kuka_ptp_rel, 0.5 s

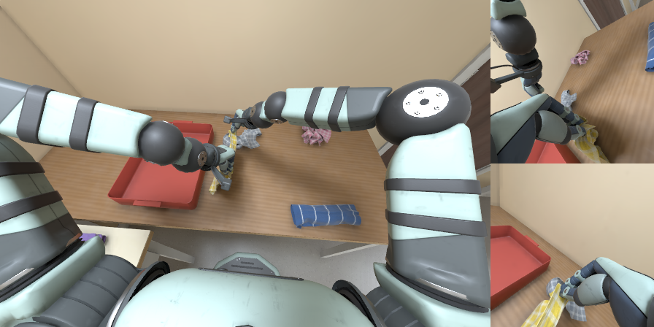R joints 121 6 55 88 29 5 -2, 577 90 206, 0 42 -91, 99 15 7, 0, tips 13 33 105, 18 39 104, 6 41 107, -8 36 47. L joints 142 32 57 140 49 10 -10, 398 86 206, 0 0 -100, -91 40 0, 0, tips 13 -30 106, 19 -41 105, 6 -40 106, -9 -36 47. Torso joints 716. Base. Head 5 55. Camera 126 7 638, 57 5 -82, 9 -100 0

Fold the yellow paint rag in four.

R: PTP_REL {A1 -6.65, A2 11.78, A3 -4.41, A4 7.00, A5 -12.96, A6 6.49, A7 -6.44}
L: PTP_REL {A1 -9.08, A2 -12.96, A3 1.08, A4 -4.02, A5 -0.11, A6 8.88, A7 7.00}
